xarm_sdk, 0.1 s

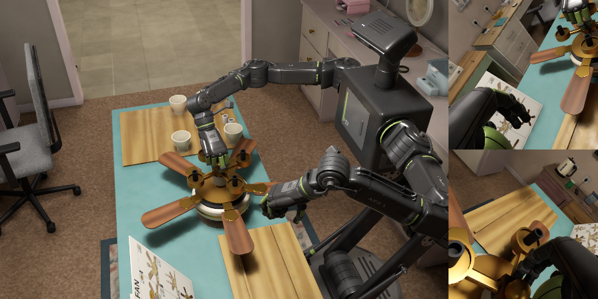R 522 -58 212, 0 -1 -100, -25 97 -1, 24, tips 14 25 124, 24 64 126, 6 64 125, -9 41 66, -21 40 59. L 433 346 367, 0 -1 -100, -82 57 -1, 49, tips 15 -15 124, 24 -78 125, 6 -79 126, -9 -40 66, -22 -39 60. Base. Camera 709 1088 1220, -14 -77 -63, -98 21 -4
right.set_servo_cartesian([522.3, -58.0, 212.4, -179.7, -0.3, -165.8])
right.set_gripper_position(213)
right.move_thumb(14.2, 24.7, 124.2)
right.move_index(23.7, 64.1, 125.5)
right.move_middle(6.0, 63.5, 125.5)
right.move_ring(-9.5, 40.5, 65.9)
right.move_little(-21.4, 39.6, 59.0)
left.set_servo_cartesian([432.6, 346.4, 367.5, -179.7, -0.3, -124.7])
left.set_gripper_position(429)
left.move_thumb(14.9, -15.1, 123.8)
left.move_index(24.1, -78.4, 125.5)
left.move_middle(6.1, -78.7, 125.6)
left.move_ring(-9.5, -39.7, 66.1)
left.move_little(-21.7, -38.6, 59.5)
base.move(0.0, 0.0, 0.0)

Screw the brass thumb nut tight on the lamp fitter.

right.set_servo_cartesian([523.1, -58.4, 211.9, -179.6, -0.3, -180.3])
right.set_gripper_position(66)
right.move_thumb(17.5, 49.3, 117.3)
right.move_index(21.7, 51.1, 121.5)
right.move_middle(6.0, 51.5, 120.5)
right.move_ring(-9.5, 40.5, 63.0)
right.move_little(-20.4, 39.6, 56.0)
left.set_servo_cartesian([433.1, 345.9, 367.5, -179.8, -0.3, -124.7])
left.set_gripper_position(430)
left.move_thumb(14.7, -14.3, 123.9)
left.move_index(24.2, -78.2, 125.5)
left.move_middle(6.1, -79.3, 125.6)
left.move_little(-21.4, -38.9, 58.8)
base.move(0.0, -0.1, 0.0)
